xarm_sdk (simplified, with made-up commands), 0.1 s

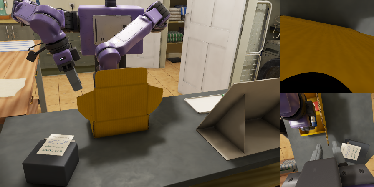R 634 -166 224, -2 31 -95, 99 12 2, 30. L 555 -57 90, 0 0 -100, 11 -99 0, 78. Base. Camera 1360 -107 521, -89 19 -42, 20 98 3
right.set_servo_cartesian([634.3, -166.0, 224.1, 178.6, -18.2, 97.4])
right.set_gripper_position(270)
left.set_servo_cartesian([554.7, -56.8, 89.6, -179.9, 0.2, 6.2])
left.set_gripper_position(705)
base.move(0.0, 0.0, 0.0)

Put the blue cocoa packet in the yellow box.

right.set_servo_cartesian([634.8, -165.9, 223.8, 178.6, -18.2, 97.3])
left.set_servo_cartesian([554.9, -56.9, 52.5, -180.0, 0.2, 6.2])
left.set_gripper_position(665)
base.move(-0.1, 0.0, 0.0)
